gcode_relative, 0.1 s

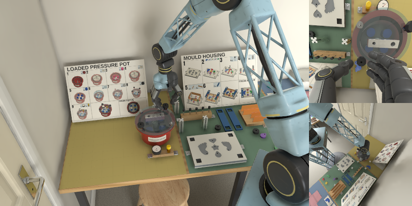R 649 -317 162, -1 0 -100, 77 63 -1, 40, tips 0 -32 176, 30 30 178, 0 31 178, -30 31 178. Camera 137 536 974, 43 -64 -64, -85 -53 -4

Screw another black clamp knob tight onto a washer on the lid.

G91 G1 X0.5 Y-0.7 Z0.1 A-0.1 B-0.1 C10.8 S39.5
